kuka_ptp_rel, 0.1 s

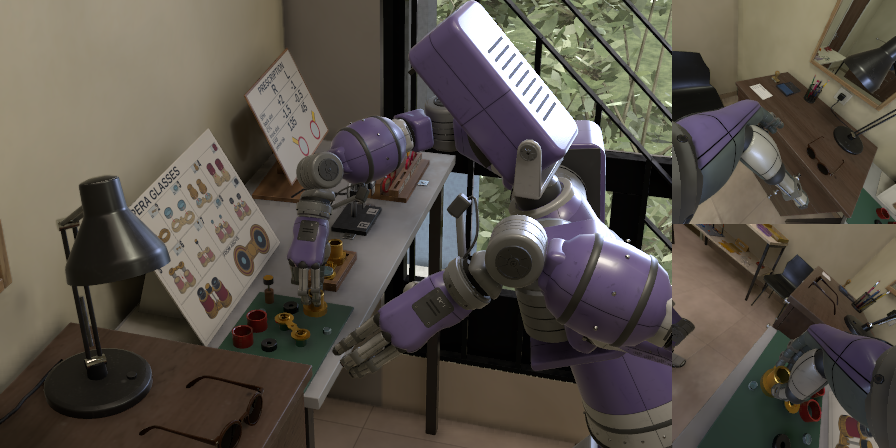R joints 113 61 -93 104 114 -57 -50, 469 -169 90, 1 0 -100, 12 99 1, 23, tips 15 28 125, 24 66 126, 6 66 125, -10 42 57. L joints 102 138 -38 134 121 -61 81, 296 363 382, 48 -57 -67, -62 -76 20, 96, tips 15 12 123, 21 -106 124, 4 -106 125, -13 -107 122. Torso joints 418. Base. Camera 162 1536 1169, 14 -87 -48, -99 -14 -2

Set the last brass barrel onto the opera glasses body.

R: PTP_REL {A1 1.02, A2 0.52, A3 -0.39, A4 -4.34, A5 3.25, A6 -5.31, A7 -8.77}
R: GRIP(8.4)
L: PTP_REL {A1 0.09, A2 0.02, A3 0.68, A4 -0.44, A5 0.52, A6 -0.44, A7 -0.13}
SET_torso({t1 -3.1})
